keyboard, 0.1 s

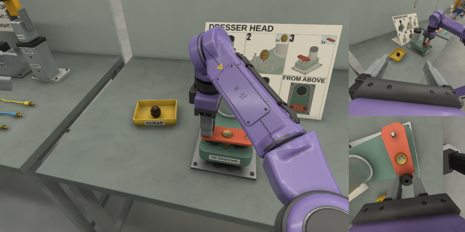R 61 406 406, 0 100 0, -33 0 -94, 30. L -377 220 421, 85 38 35, 36 5 -93, 94. Base. Camera 1391, -5 67 74, 100 7 0

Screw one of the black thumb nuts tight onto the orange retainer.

R> s1 e13 x4
